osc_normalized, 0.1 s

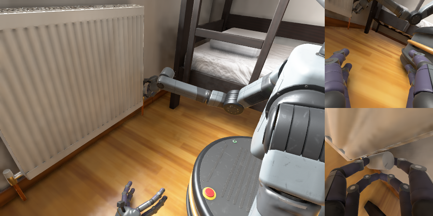R 876 -344 218, 70 -10 -71, 56 -54 62, 47, tips 23 -32 175, 22 34 177, -22 7 169, -22 -7 169. L 433 209 92, 13 -99 -7, -92 -14 37, 151, tips 22 88 176, 22 -88 176, -22 -88 176, -22 88 176. Camera 157 585 862, 43 -71 -56, -83 -56 7

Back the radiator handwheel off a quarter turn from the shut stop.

[0.014, -0.008, -0.003, -0.002, -0.004, 0.152, 0.57, 0.000, 0.000, 0.000, 0.000, 0.000, 0.000, 0.000, 0.000, 0.000, 0.000, 0.000, 0.000, 0.000, 0.000, 0.000, 0.000, 0.000, 0.000, -1.00, 0.000, 0.000, 0.000, 0.000, 0.000, 0.000, 0.000, 0.000, 0.000, 0.000, 0.000, 0.000]
